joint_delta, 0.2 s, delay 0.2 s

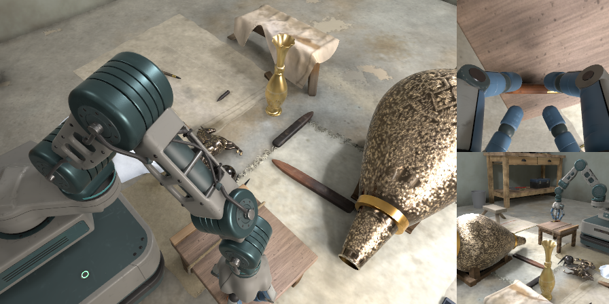R joints 37 33 34 116 -1 30 -1, 321 -431 243, 1 -1 -100, 38 -93 1, 43, tips 0 -31 157, 31 0 158, 0 31 157, -31 0 157. Torso joints 21. Camera 143 -580 1008, 43 47 -77, 74 -68 0

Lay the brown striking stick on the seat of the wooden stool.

R466526389531414537607595t500451500i553500500m500553500r447500500
